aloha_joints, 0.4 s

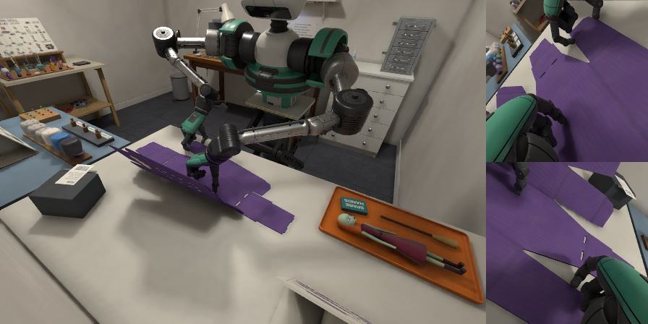R joints 107 52 -123 135 35 -72 105, 410 -136 784, -3 0 -100, 99 -11 -3, 38, tips 15 12 113, 15 85 113, 6 45 64, -10 42 57, -22 41 51. L joints 83 36 -85 80 106 -56 -63, 554 56 797, 12 -1 -99, 8 100 0, 53, tips 15 0 125, 15 -93 125, 6 -43 74, -10 -40 66, -22 -39 59. Torso joints 197. Base. Camera 917 463 1272, -66 -47 -59, -60 80 3
[1.454, 0.622, -1.484, 1.395, 1.852, -0.979, -1.102, 0.55, 0.015, 0.000, 0.125, 0.015, -0.093, 0.125, 0.006, -0.043, 0.074, -0.010, -0.040, 0.066, -0.022, -0.039, 0.059, 1.860, 0.909, -2.153, 2.351, 0.610, -1.265, 1.828, 0.40, 0.015, 0.012, 0.113, 0.015, 0.085, 0.113, 0.006, 0.045, 0.064, -0.010, 0.042, 0.057, -0.022, 0.041, 0.051, 0.197, 0.000, 0.000, 0.000]

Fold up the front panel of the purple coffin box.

[1.434, 0.608, -1.493, 1.367, 1.852, -0.972, -1.121, 0.54, 0.017, -0.003, 0.125, 0.016, -0.099, 0.125, 0.006, -0.043, 0.074, -0.010, -0.040, 0.066, -0.021, -0.039, 0.059, 1.882, 0.913, -2.127, 2.320, 0.740, -1.231, 1.754, 0.24, 0.016, 0.026, 0.110, 0.016, 0.069, 0.111, 0.006, 0.044, 0.063, -0.010, 0.042, 0.056, -0.021, 0.042, 0.051, 0.196, 0.000, 0.000, 0.000]
